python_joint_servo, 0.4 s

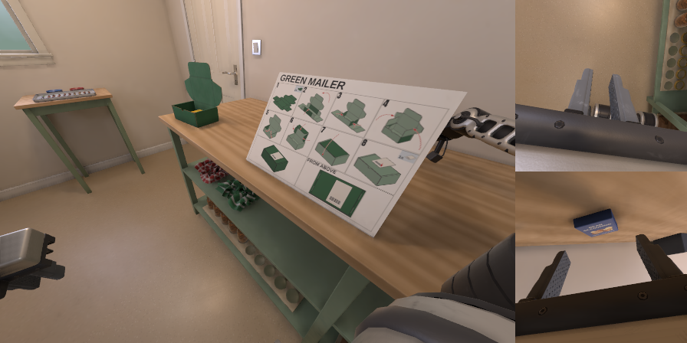R joints 90 98 -94 55 -67 34 -26, 380 -808 51, 72 -38 -57, 47 88 0, 84. L joints 102 60 -102 126 -102 78 -113, 416 219 0, 30 -1 -95, 0 -100 1, 22. Torso joints 294. Base. Head -29 35. Camera 117 -42 324, 71 -39 -58, -48 -88 0
right.servo_j([1.570, 1.703, -1.640, 0.966, -1.167, 0.601, -0.449])
right.gripper.move(0.084)
left.servo_j([1.785, 1.053, -1.773, 2.195, -1.776, 1.364, -1.970])
left.gripper.move(0.022)
torso.move(0.294)
base.move(0.000, 0.000, 0.000)
head.move(-0.500, 0.619)

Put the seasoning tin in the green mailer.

right.servo_j([1.548, 1.597, -1.750, 0.809, -0.918, 0.550, -0.634])
left.servo_j([1.785, 1.054, -1.773, 2.196, -1.777, 1.364, -1.969])
